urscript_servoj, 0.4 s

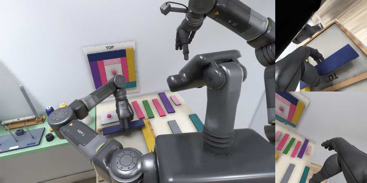R joints 145 12 -70 79 -88 112 -112, 437 -5 412, 0 0 -100, 100 0 0, 96, tips 15 -12 123, 21 106 124, 4 106 125, -13 107 122, -28 104 102. L joints 103 53 -85 96 125 -113 -114, 412 270 54, 0 0 -100, 97 25 0, 40, tips 15 -20 124, 24 -74 125, 7 -75 125, -10 -43 56, -22 -42 51. Torso joints 152. Base. Camera -177 178 640, 84 1 -55, -3 -100 -7
servoj([2.5360, 0.2134, -1.2225, 1.3843, -1.5327, 1.9570, -1.9466]) # right
rq_move(0) # right
set_thumb([0.015, -0.012, 0.123]) # right
set_index([0.021, 0.106, 0.124]) # right
set_middle([0.004, 0.106, 0.125]) # right
set_ring([-0.013, 0.107, 0.122]) # right
set_little([-0.028, 0.104, 0.102]) # right
servoj([1.7912, 0.9265, -1.4827, 1.6828, 2.1760, -1.9764, -1.9842]) # left
rq_move(149) # left
set_thumb([0.015, -0.020, 0.124]) # left
set_index([0.024, -0.074, 0.125]) # left
set_middle([0.007, -0.075, 0.125]) # left
set_ring([-0.010, -0.043, 0.056]) # left
set_little([-0.022, -0.042, 0.051]) # left
set_torso([0.152])
set_base([0.000, 0.000, 0.0000])

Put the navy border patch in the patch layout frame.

servoj([2.5349, 0.2145, -1.2227, 1.3857, -1.5328, 1.9566, -1.9465]) # right
servoj([1.8441, 0.9480, -1.5978, 1.6643, 2.1495, -1.9698, -2.1229]) # left
rq_move(187) # left
set_thumb([0.016, -0.031, 0.122]) # left
set_index([0.023, -0.067, 0.124]) # left
set_middle([0.006, -0.069, 0.124]) # left
set_ring([-0.011, -0.043, 0.056]) # left
set_little([-0.021, -0.041, 0.051]) # left
